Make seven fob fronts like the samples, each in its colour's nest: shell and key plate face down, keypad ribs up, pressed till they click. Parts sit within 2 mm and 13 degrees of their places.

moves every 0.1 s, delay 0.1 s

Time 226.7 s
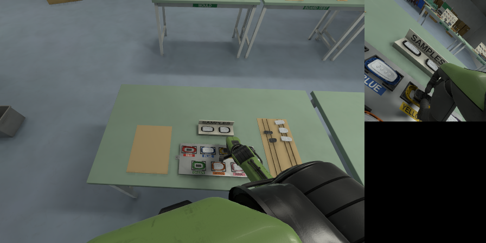C557 R561698331508600500504500600007t518531607i518561608m506544564r490542558e579625241

hold
R504492497501501501500
R509483494503502501500
R513475491504502502500
R515471490504502502500
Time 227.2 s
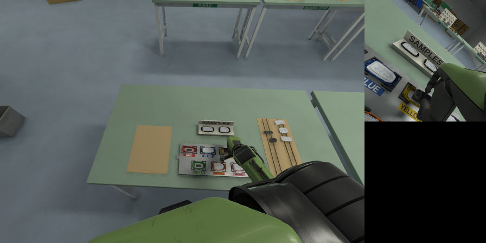C557 R562695330508600501505499600007t518531607i518561608m506544564r490542558e583623240

R515468490503501502500
R513468491503501503500
R510469493502501503500
R508470495501500503500
R505471496501499503500
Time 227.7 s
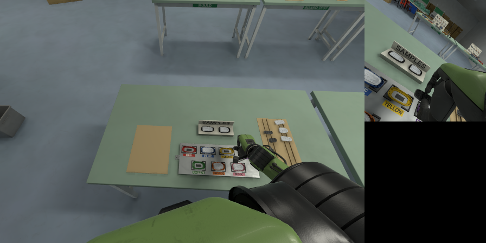C557 R569677326502600507508493599007t518531607i518561608m506544564r490542558e606602240

R503473498500499503500
R501475500499499502500
R499476501499499502500
R496477503499499502500
R495479504498499502500
